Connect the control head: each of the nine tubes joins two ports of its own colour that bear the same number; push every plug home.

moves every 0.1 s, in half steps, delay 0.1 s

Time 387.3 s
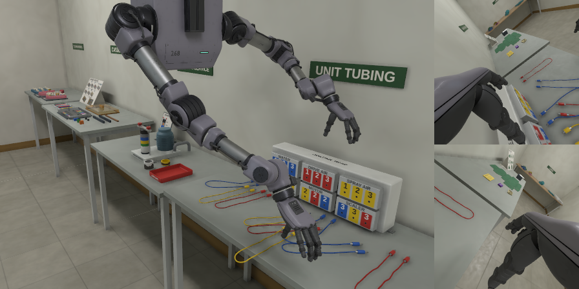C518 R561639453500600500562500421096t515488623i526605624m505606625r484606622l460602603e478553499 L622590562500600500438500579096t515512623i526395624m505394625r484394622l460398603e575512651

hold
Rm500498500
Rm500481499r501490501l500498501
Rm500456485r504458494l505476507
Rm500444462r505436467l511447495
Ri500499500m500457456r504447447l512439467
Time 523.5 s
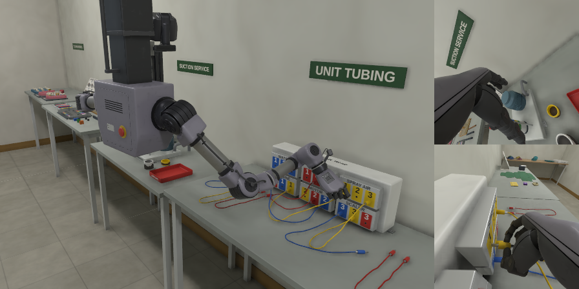C518 R628650551542587526535511407001t514535608i522557609m505545563r488543556l472540551e527628527 L415605731482594530441514421096t515512623i526395624m505394625r484394622l460398603e332578672

hold
hold
hold
R505498503503504495500t505518490i499483489m500499501r500500501
R509496508506510492500t506528482i498475480l500500501
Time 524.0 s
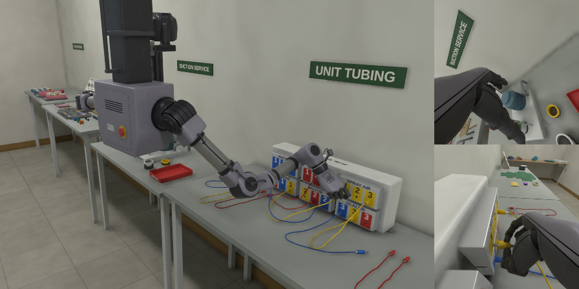C518 R628651551542587526535511407001t514535608i522556609m505545563r488543556l472540551e527628528 L415605731482594530441514421096t515512623i526395624m505394625r484394622l460398603e332578672

R510494514509514489500t508530479i498473477m500500501
R512490522511518488500t509530479i498473476l500501500
R513488528512518486500i498472476m500501499l500500499
R515486532513516487500m500500499r500500499
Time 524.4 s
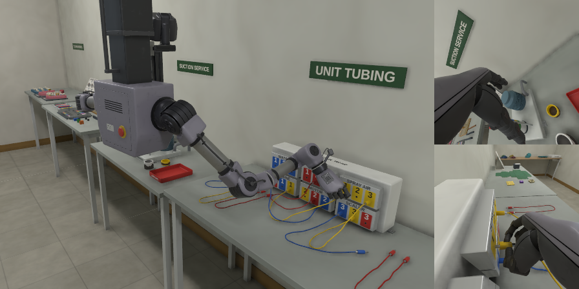C518 R629650552550583526527513405000t510538607i522557609m505545564r488543556l472540552e527628530 L415606730482594530441514421096t515512623i526395624m505394625r484394622l460398603e332578672

R515486532513510487500t511527479i498470475
R519486532511506488500
R523484534508502491500
R523486534t513523482
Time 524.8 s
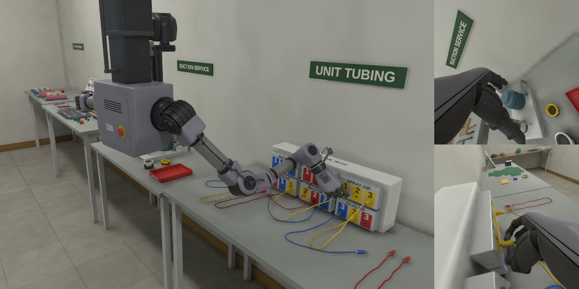C518 R631649555558577526519519404000t508544605i522561610m505545563r488543556l472540551e526628534 L415606730482594530441514421096t515512623i526395624m505394625r484394622l460398603e332578672

R519488529
R519488529i497466474
hold
hold
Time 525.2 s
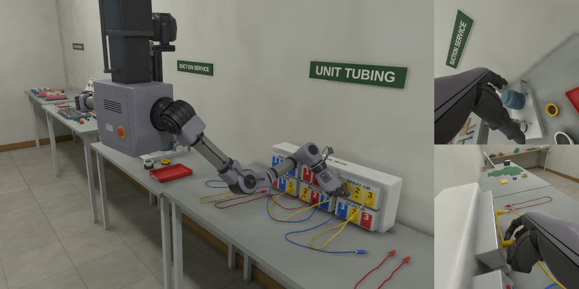C518 R631649555559577526518519403000t507545605i522561610m505546563r488543556l472540551e527627536 L415606730482594530441514421096t515512623i526395624m505394625r484394622l460398603e332578672

R508494513t512520485i497469477m500499501r500500501l500500501
R499500497t508507495i498480488m500498504r500498504l500499504
R496502492502498497500t505491501i500496498m500498508r500497507l501497506
R491500492t506492502i500496499m500499509r500499506l500499505
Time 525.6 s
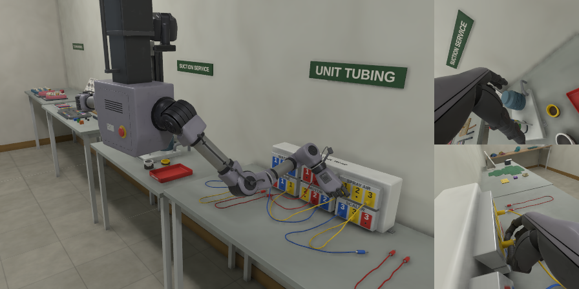C518 R631649555560575528519520404000t508543606i522560610m505544565r488542558l472539553e526628533 L415605731482594530441514421096t515512623i526395624m505394625r484394622l460398603e331578672

R478486486t506490502i500501500m500500509r500499507l500499505
R465476474t507489502i500504500r500500507
R463476451498504503500t504492501m500500502r500499504
R474486432494508508500t501497500r500500501
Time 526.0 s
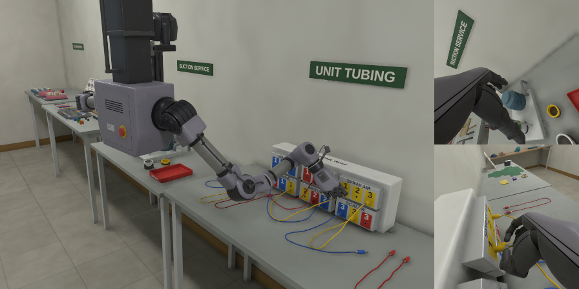C518 R626646551560575528519520404007t516530608i522562610m505543575r489540567l473538559e524630526 L415605731482594530441514421096t515512623i526395624m505394625r484394622l460398603e331578672

R492500415494512513500t499501500r500500498
R504512404494514516500
R509522400493516517500i500499500r500500499
R511524401492518516500
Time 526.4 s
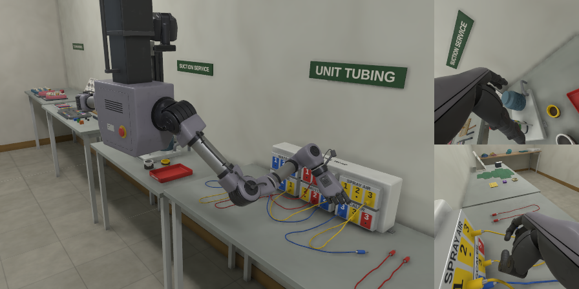C518 R625647532555581520509518402009t516529609i522564610m505543575r489540566l473538559e526626512 L416605731482594530441514421096t515512623i526395624m505394625r484394622l460398603e332578672

R510534406492518516500
R510544413493516514500
R510558417494514513500
R509566426495512511500
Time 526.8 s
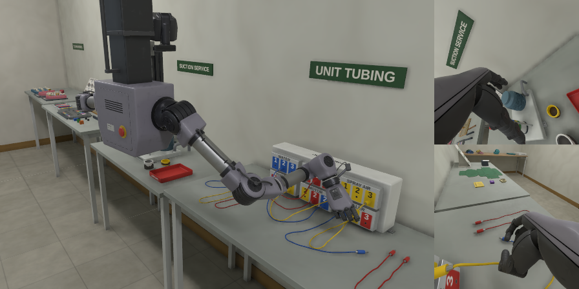C518 R627655513548587509496513401008t516530609i522563610m505543575r489540566l473538559e528621505 L416605731482594530441514421096t515512623i526395624m505394625r484394622l460398603e332578672

R507572432493512510500
R507574440493510510500
R504568462496506507500
R501554484
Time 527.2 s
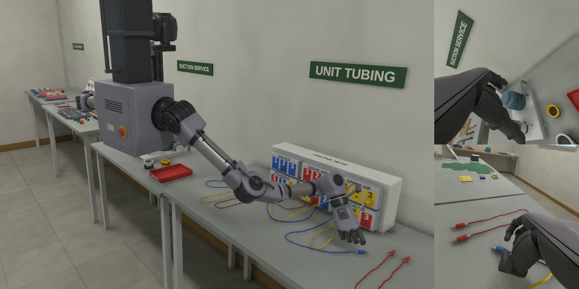C518 R628670499541591503487509401008t516530609i522563610m505543575r489540566l473538559e530621508 L416605731482594530441514421096t515512623i526395624m505394625r484394622l460398603e332578672

R499532497
R500514500
hold
R501500498500502500500
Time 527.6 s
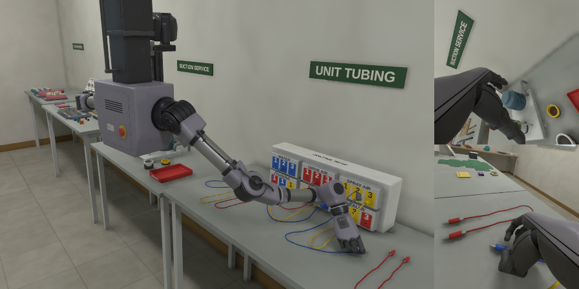C518 R628676498541591502487508401008t516530609i522563610m505543575r489540566l473538559e530622512 L415605731482594530441514421096t515512623i526395624m505394625r484394622l460398603e332578672

hold
hold
R502510501
R503520502499500502500
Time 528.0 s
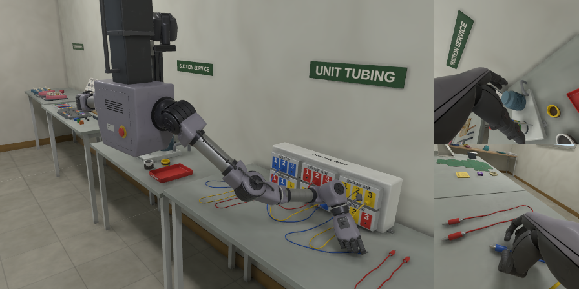C518 R628676498541591502486508401008t516530609i522563610m505543575r489540566l473538559e530621512 L415605731482594530441514421096t515512623i526395624m505394625r484394622l460398603e332578672

R505526503
R505524503
hold
R501504498
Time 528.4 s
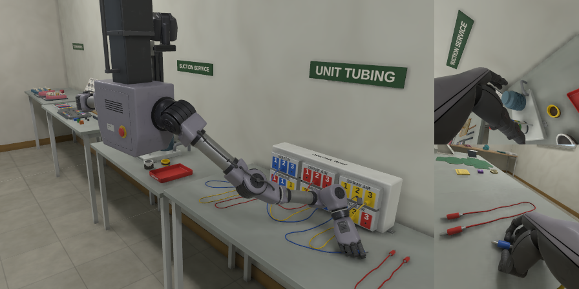C518 R629680498540592501486508401008t516530608i522563610m505543575r489540566l473538559e532621517 L416605731482594530441514421096t515512623i526395624m505394625r484394622l460398603e332578672

hold
Rt500501500i500498500
Rt500504500i500495500
hold
Rt500504500i500495500
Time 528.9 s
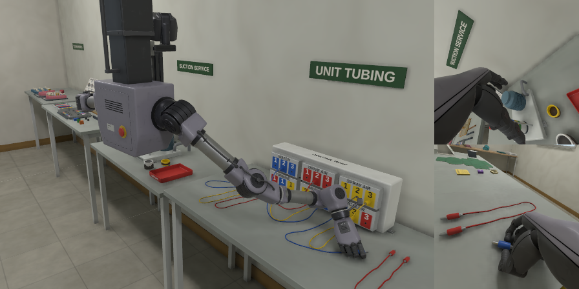C518 R629680498540591501486508401004t516532608i522559610m505543575r489540566l473538559e532621518 L416605731482594530441514421096t515512623i526395624m505394625r484394622l460398603e332578672

Rt500498500i500499500
Rt500502499i500496498m500500499r500500499
Rt501507497i500493495m500500497r500500497l500500497
R499502502t501510495i499491494
